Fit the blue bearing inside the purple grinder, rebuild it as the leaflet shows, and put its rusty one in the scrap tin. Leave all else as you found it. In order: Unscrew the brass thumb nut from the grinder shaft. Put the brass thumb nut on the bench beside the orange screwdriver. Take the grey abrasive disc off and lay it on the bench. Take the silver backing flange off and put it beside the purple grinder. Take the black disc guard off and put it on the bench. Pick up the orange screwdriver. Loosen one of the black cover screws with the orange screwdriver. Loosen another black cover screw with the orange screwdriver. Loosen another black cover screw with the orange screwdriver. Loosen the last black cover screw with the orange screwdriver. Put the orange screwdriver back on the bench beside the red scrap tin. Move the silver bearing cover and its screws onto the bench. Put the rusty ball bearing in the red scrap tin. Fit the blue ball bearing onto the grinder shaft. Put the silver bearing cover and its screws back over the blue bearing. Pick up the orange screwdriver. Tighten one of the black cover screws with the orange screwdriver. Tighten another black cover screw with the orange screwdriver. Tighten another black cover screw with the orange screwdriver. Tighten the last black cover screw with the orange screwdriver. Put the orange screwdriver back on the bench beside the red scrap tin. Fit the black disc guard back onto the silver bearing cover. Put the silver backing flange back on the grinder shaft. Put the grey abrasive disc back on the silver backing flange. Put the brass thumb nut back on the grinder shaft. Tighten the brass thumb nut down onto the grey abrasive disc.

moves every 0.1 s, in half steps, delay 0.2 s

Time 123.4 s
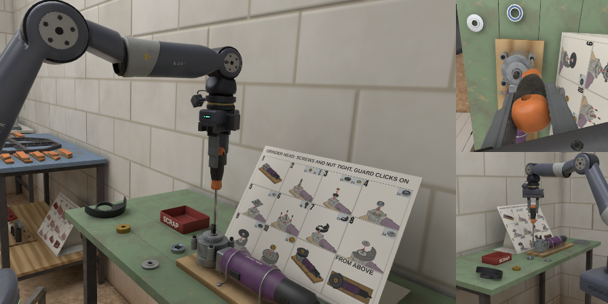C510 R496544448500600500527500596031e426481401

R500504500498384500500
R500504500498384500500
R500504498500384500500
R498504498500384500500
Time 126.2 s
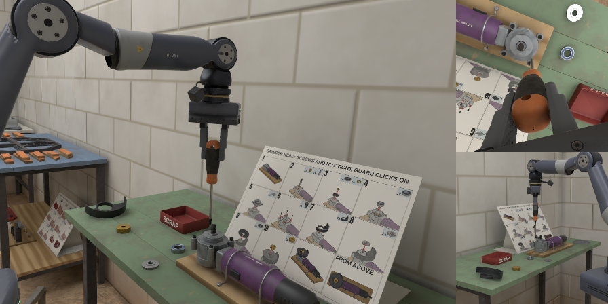C510 R493540444500600500407500537031e422478398

R484498485502612502500
R484502485502612502500
R484504483500614500500
R484504485500614500500
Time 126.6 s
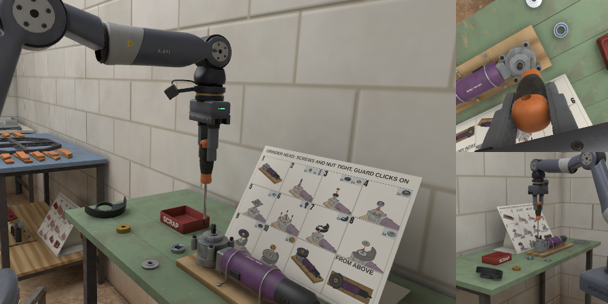C510 R490540441500600500468500595031e419476396

R487506487502616500500
R489508486502614500500
R489506488502612500500
R490506490502612500500
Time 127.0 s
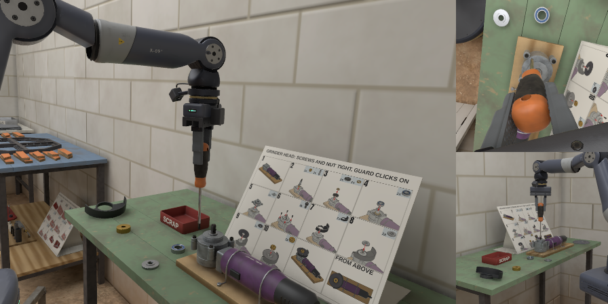C510 R486542438500600500560500580031e416474394

R492504492500614502500
R495502495500614502500
R497500497502616500500
R498500498502606498500
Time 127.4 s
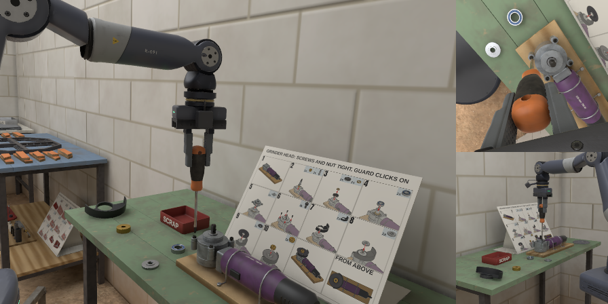C510 R485543437500600500598500517031e415473393

R498508498500568500500
R500518498500514500500
R500514498500454500500
R500504498500408500500
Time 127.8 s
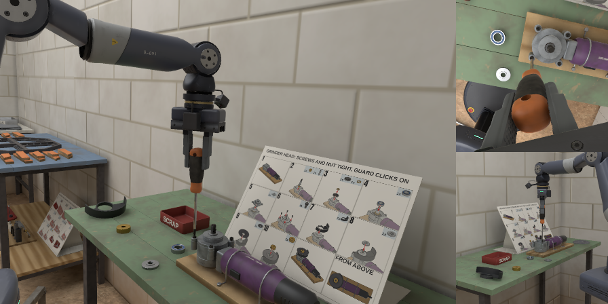C510 R485545437500600500595500469031e415473393

R500504498498386500500
R500504498498382500500
R500504498500380500500
R500506498500382500500
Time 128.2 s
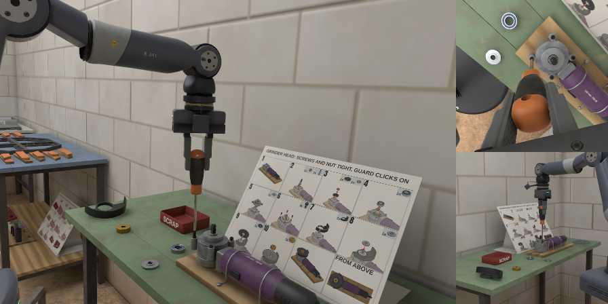C510 R485545437500600500590500544031e415473393

R500504498498380500500
R500502500498380498500
R500502498498382500500
R500502498500380500500
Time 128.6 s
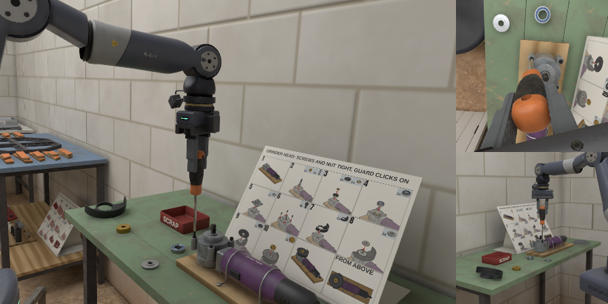C510 R485545437500600500523500597031e415473393

R500502498500382500500
R500502498498382498500
R500502500498382498500
R500502498500380498500
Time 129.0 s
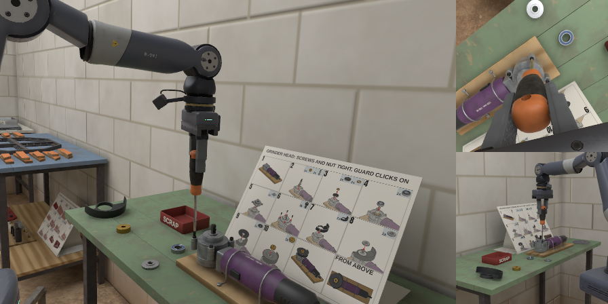C510 R485545437500600500431500573031e415473393

R500502498500380500500
R500502498500382498500
R500502500498382498500
R500502498498382498500
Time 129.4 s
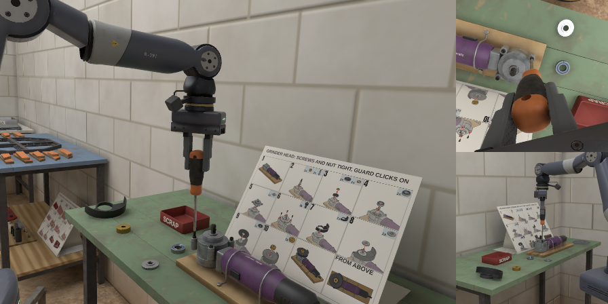C510 R485545437500600500400500493031e415473393

R500502498500380500500
R500502498500382500500
R500502498500382498500
R498502498500390498500
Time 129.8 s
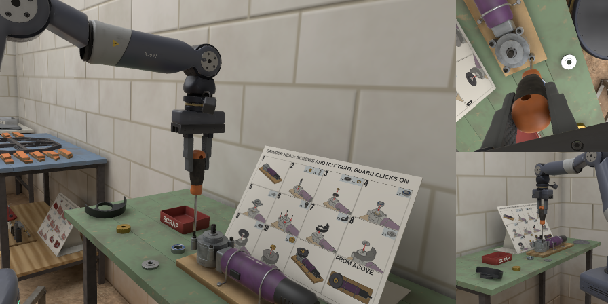C510 R485545437500600500434500425031e415473393

R500502498500430500500
R500502498500474500500
hold
hold
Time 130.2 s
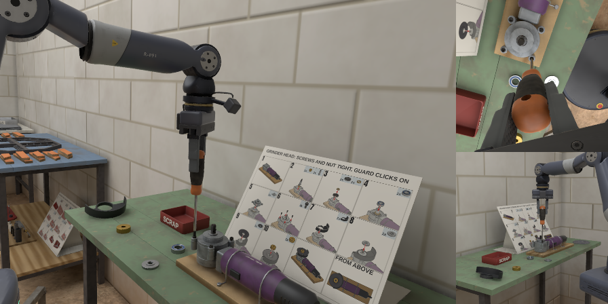C510 R485545437500600500480500402031e415473393

R500494498
R500488498500508500500
R500486498500548500500
R500492498502592500500
R500498498502612500500
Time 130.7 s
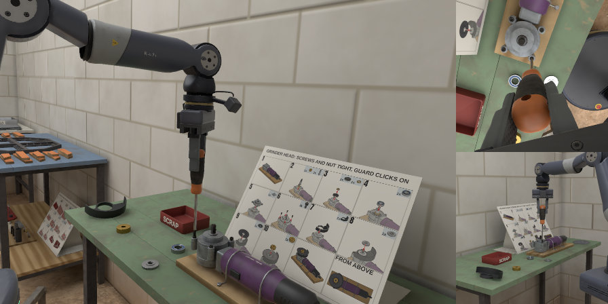C510 R485544437500600500473500404031e415473393

R500498498500616500500
R500498500500616500500
R498498500502616500500
R498498498502616500500
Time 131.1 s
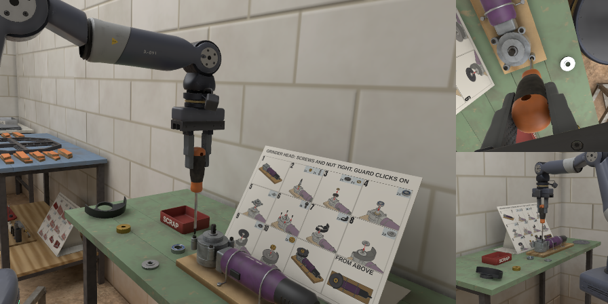C510 R485543437500600500406500466031e415473393

R500498498502618500500
R500500498502616502500
R500500498502616502500
R499498496500618500500
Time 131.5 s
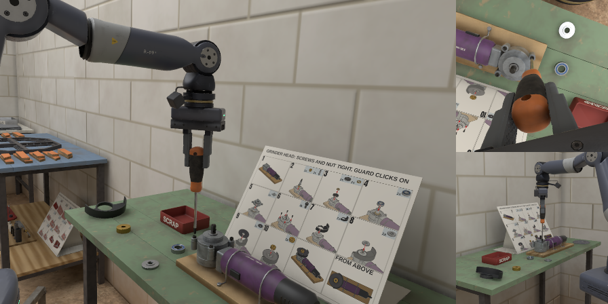C510 R485543438500600500413500550031e415473393

R500498498500618500500
R500498498502618500500
R500498498502616500500
R499498496502616500500
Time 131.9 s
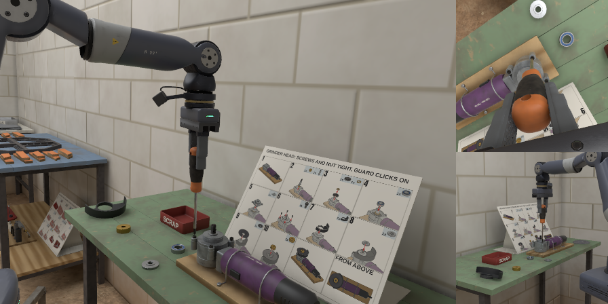C510 R485544437500600500473500596031e415473393

R500498498502618500500
R498498498502618500500
R498498498502618500500
R499498496502618500500
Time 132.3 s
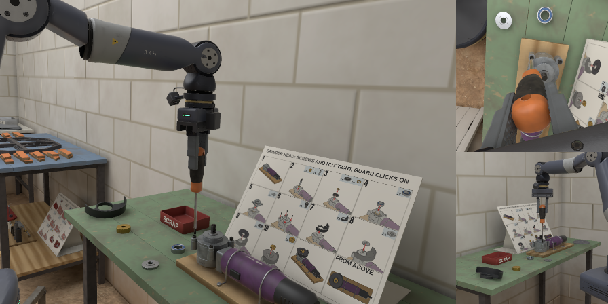C510 R485543437500600500557500582031e415473393

R499498496502618502500
R498498498502618502500
R498500498500608500500
R500508498500570500500
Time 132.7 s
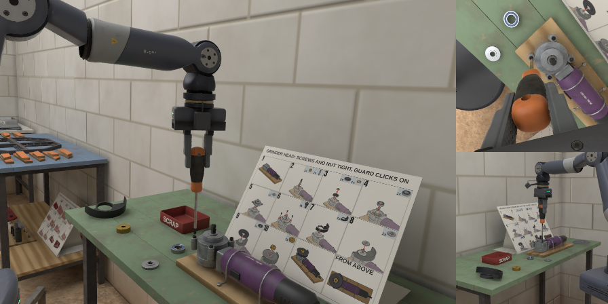C510 R485543437500600501600500508031e415473393

R500514498500516500500
R500510498500454500500
R500504498498408498500
R500504498498386500500
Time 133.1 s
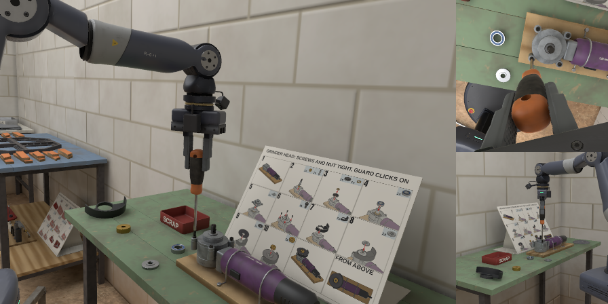C510 R485545437500600500596500473031e415473393

R500504498498382500500
R500504498500382500500
R500504498500382500500
R500504498498382500500
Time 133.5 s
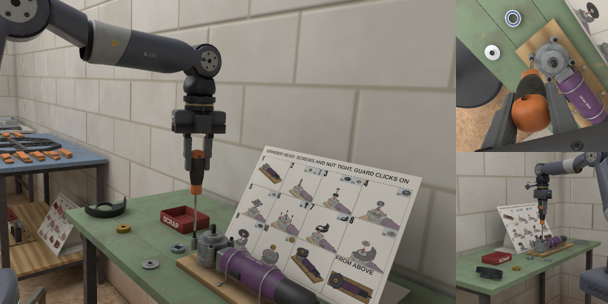C510 R485545437500600500578500562031e415473393

R500504498498380498500
R500504498498380498500
R500504498498382500500
R500504498498382500500
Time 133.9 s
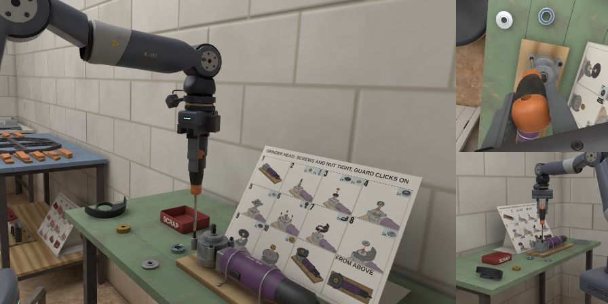C510 R485545437500600500512500599031e415473393

R500504498498382498500
R500504498500382498500
R500504498498382500500
R500504498498382498500
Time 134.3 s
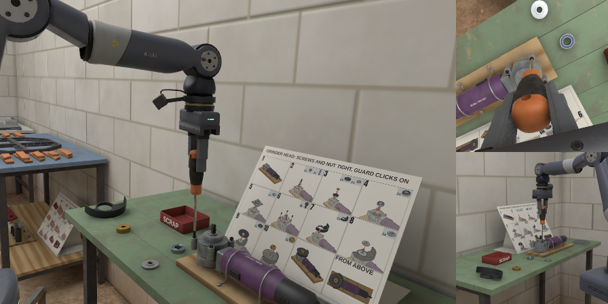C510 R485545437500600500431500572031e415473393

R500504498500380498500
R500504498500380498500
R500504498498380498500
R500504498498380498500
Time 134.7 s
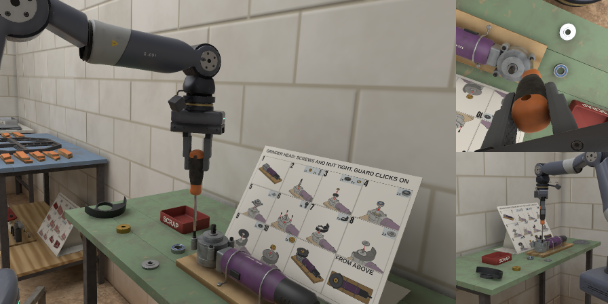C510 R485545437500600500400500493031e415473393

R500504498500380500500
R500504498500382500500
R500502498500390498500
R500494498500430498500
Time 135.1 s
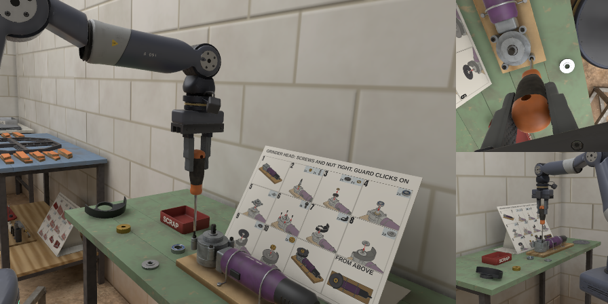C510 R485545437500600500442500419031e415473393

R500488498500482500500
R500488498500544500500
R500494498502592500500
R500496500502610500500
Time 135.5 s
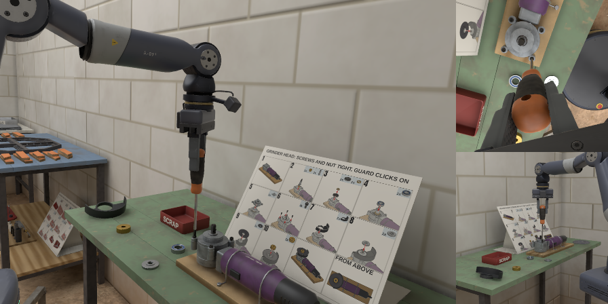C510 R485544437500600500473500404031e415473393

R500498498500618500500
R498498498500616500500
R498498498502616500500
R500498498502618500500
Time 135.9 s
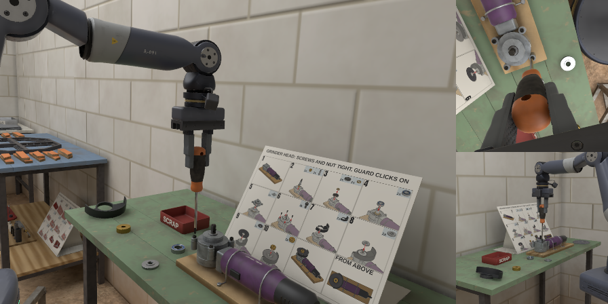C510 R485543437500600500411500455031e415473393

R500498498502616502500
R500498498502616502500
R500498498502618500500
R500500498500618500500
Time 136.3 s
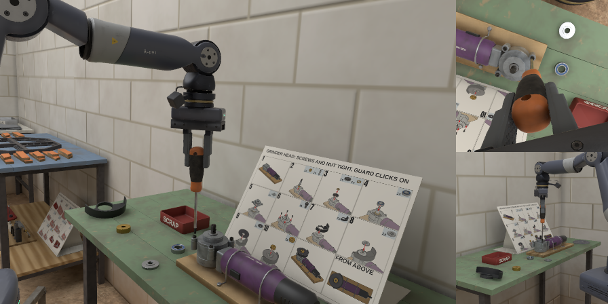C510 R485543437500600500413500550031e415473393

R500498498500618500500
R500498498502616500500
R500498498502616500500
R500498498502616500500
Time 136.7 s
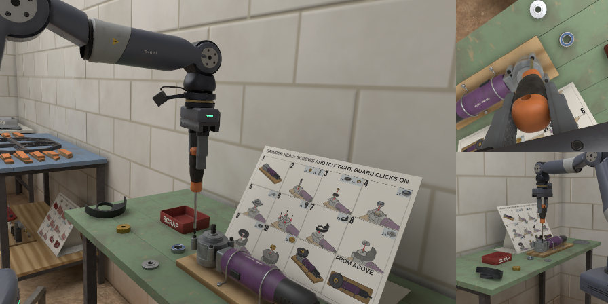C510 R485543437500600500484500599031e415473393

R500498498502618500500
R497498497502618500500
R497498497502616500500
R500498498502618500500
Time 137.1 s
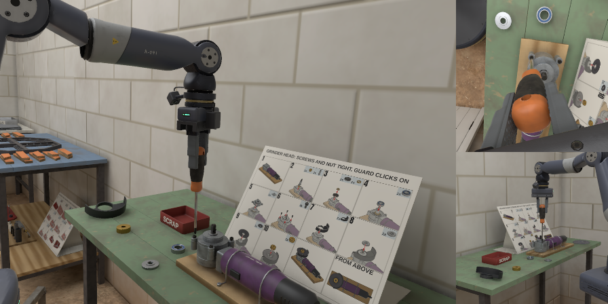C510 R485543437500600500557500582031e415473393

R500500498502616500500
R500500498502618500500
R498498498502608500500
R498498498500568500500
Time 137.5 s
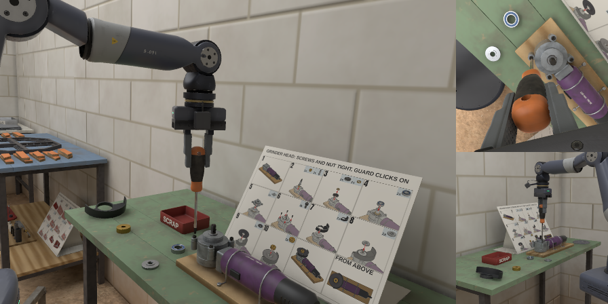C510 R485543437500600500600500508031e415473393

hold
R500498498500504500500
hold
hold
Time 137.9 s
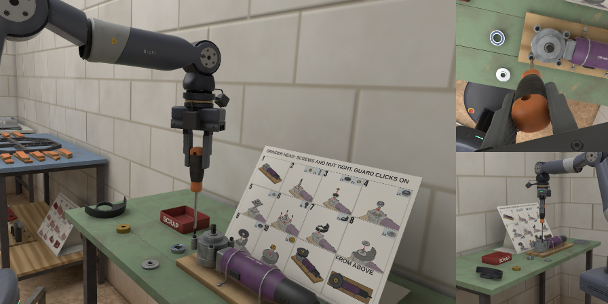C510 R485543437500600500594499467031e415473393

R500506498
R500514498500492500500
R500512498500452500500
R500506498500408500500
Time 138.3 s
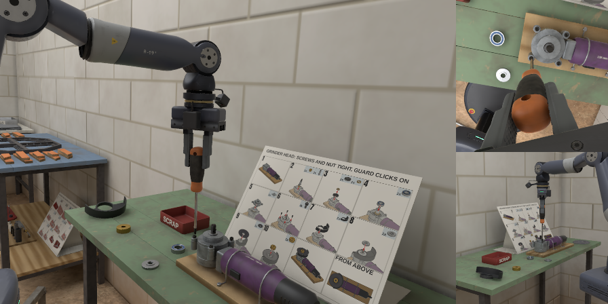C510 R485545437500600500595500469031e415473393

R500504498498386500500
R500504498498382500500
R500504498500382500500
R500504498500380500500
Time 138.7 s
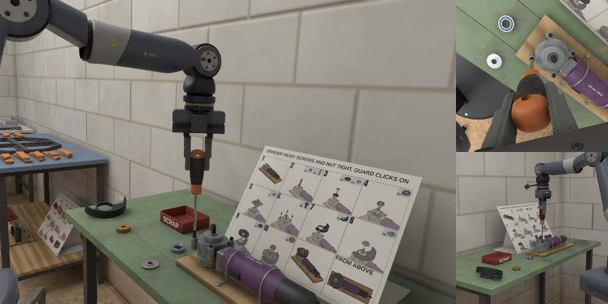C510 R485545437500600500594500533031e415473393

R500504498498382498500
R500504500498380498500
R500504498498380500500
R500504498500380500500
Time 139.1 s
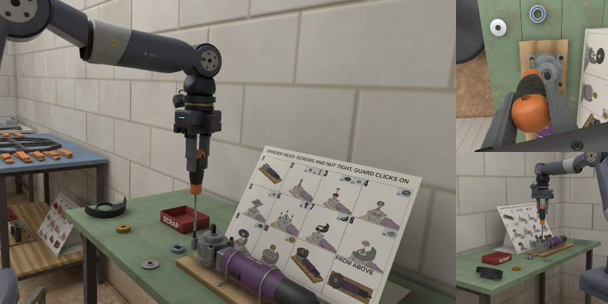C510 R485545437500600500524500597031e415473393

R500504498500382498500
R500504498500380498500
R500504498498382498500
R500504498498382498500
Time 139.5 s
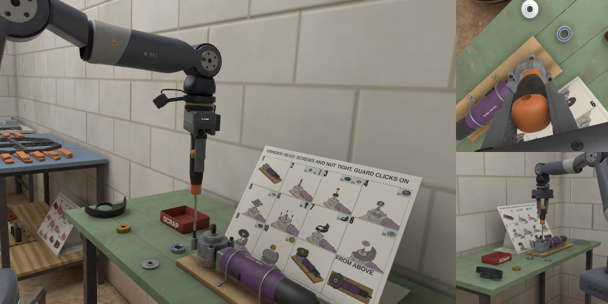C510 R485545437500600500439500580031e415473393

R500504498498380498500
R500504498500382500500
R500504498500384500500
R500504498500382498500
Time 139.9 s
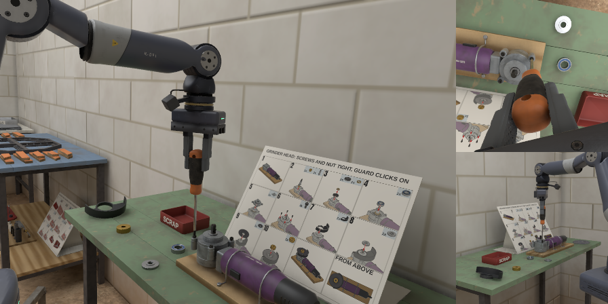C510 R485545437500600500401500515031e415473393

R500504498500380498500
R500504498500382498500
R500504498500384498500
R500502498498388498500
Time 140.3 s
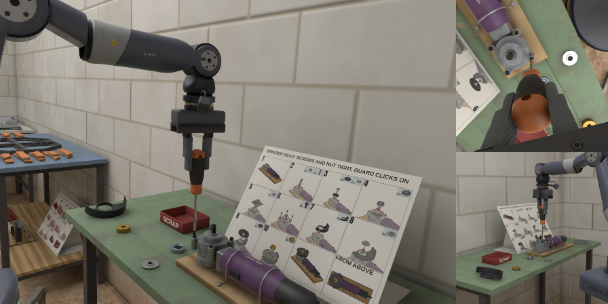C510 R485545437500600500425500434031e415473393

R500494498500428500500
R500488498500482500500
R500486498500544500500
R498492500500592500500
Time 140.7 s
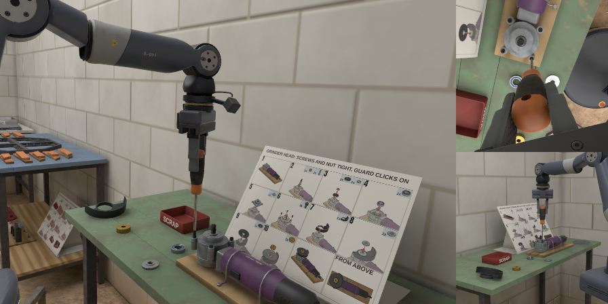C510 R485544437500600500479500402031e415473393

R498498500502614500500
R500500498502616500500
R500498498500616500500
R500498498500616500500
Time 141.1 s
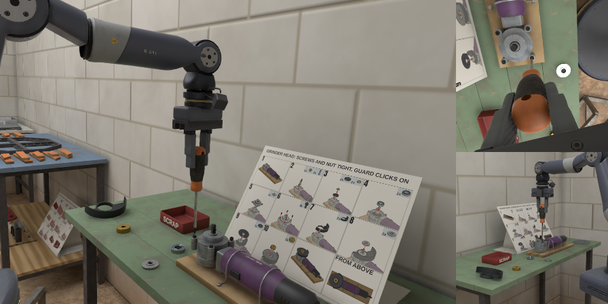C510 R485543437500600500416500446031e415473393

R500498498502614500500
R500498498502616500500
R500498498502616502500
R500498498502616502500
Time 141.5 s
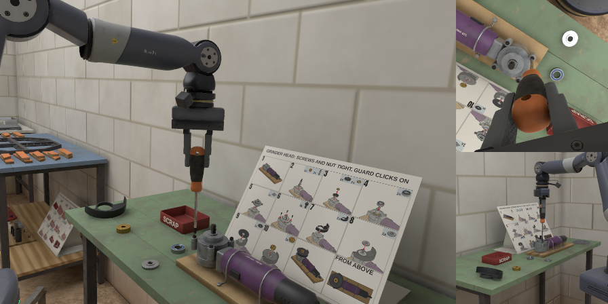C510 R485543437500600500402500520031e415473393

R500498498502616500500
R498500498500616500500
R498500498500616500500
R500498498502616500500
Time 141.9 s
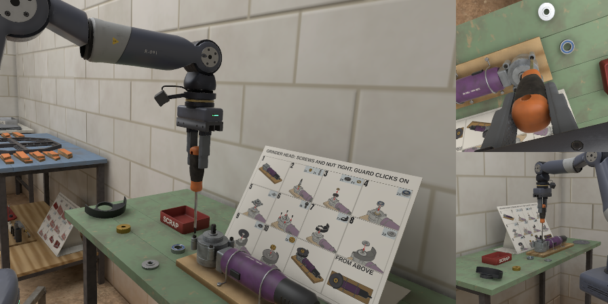C510 R485543437500600500453500588031e415473393

R500498498502618500500
R500498498502618500500
R500498498502616500500
R499498496502618500500
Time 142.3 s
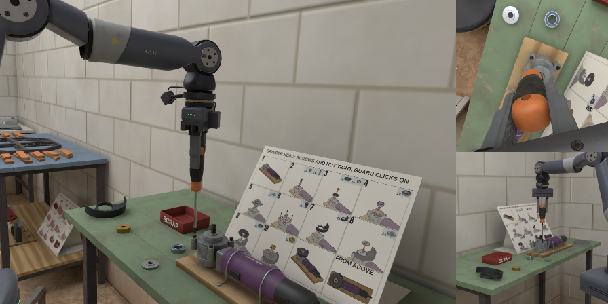C510 R485543437500600500538500593031e415473393

R499498496502618500500
R500498498502618500500
R498498498502618500500
R498500498500610500500
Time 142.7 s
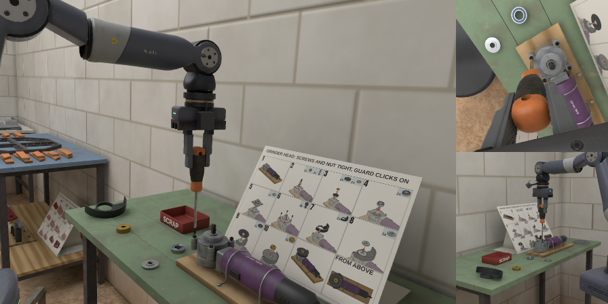C510 R485543437500600500595500530031e415473393

R500506498500568500500
R500514498500516500500
R500510498500454500500
R500504498500408500500
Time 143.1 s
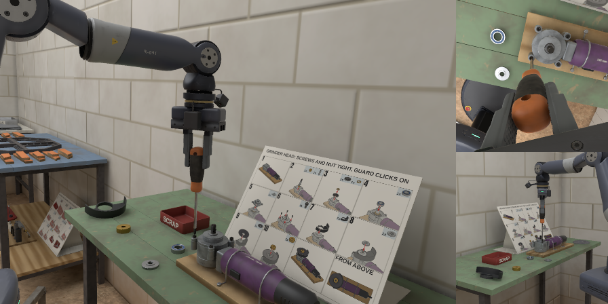C510 R485544437500600500595500468031e415473393

R500504498500388500500
R500504498498382500500
R500504498498382500500
R500504498498382500500
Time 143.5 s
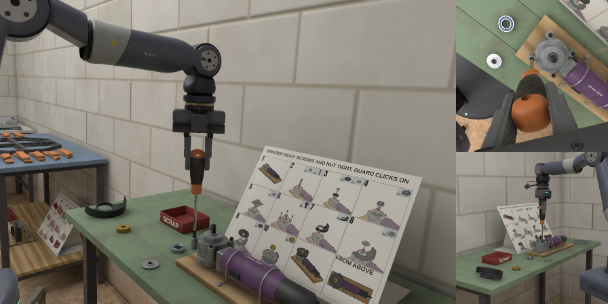C510 R485545437500600500594500534031e415473393

R500504498500382498500
R500504498498382498500
R500504498498380498500
R500504498498380500500
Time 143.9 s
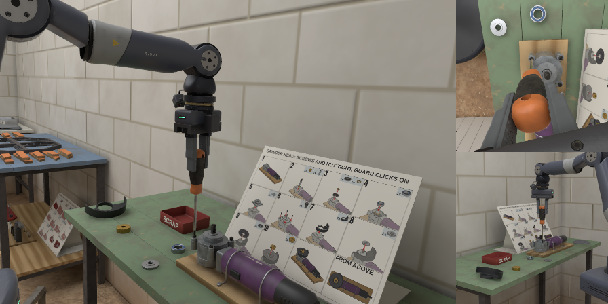C510 R485545437500600500523500597031e415473393

R500504498498384500500
R500504498498380498500
R500504498500382498500
R500504498500382498500
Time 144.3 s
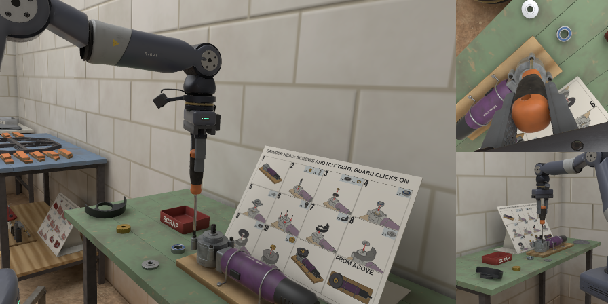C510 R485545438500600500449500586031e415473393

R500504498500382498500
R500504498498382498500
R500504498498380498500
R500504498500382500500
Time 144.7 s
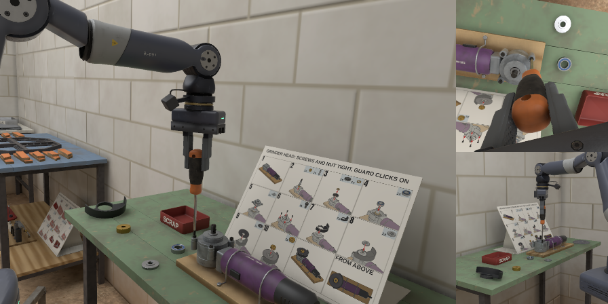C510 R485545437500600500401500515031e415473393

R500504498500382500500
R500504498500382498500
R500504498500382498500
R500504498500388500500
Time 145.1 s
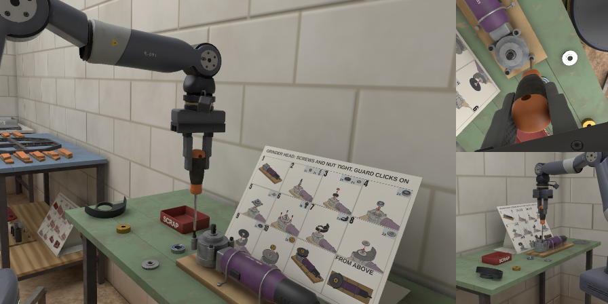C510 R485545437500600500433500426031e415473393

R500504498500432500500
R500504498500474500500
hold
hold
